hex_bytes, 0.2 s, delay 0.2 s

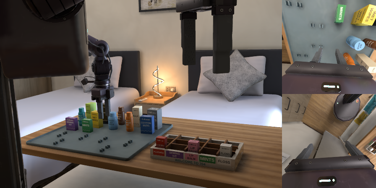R 90 44 472, 0 100 0, -20 0 98, 110. L -173 344 1349, 1 100 0, 44 0 90, 44. Base. Camera 448, -1 19 98, 100 4 0

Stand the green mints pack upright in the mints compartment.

7FC8048008008008000009E087180B80080080099E800800800
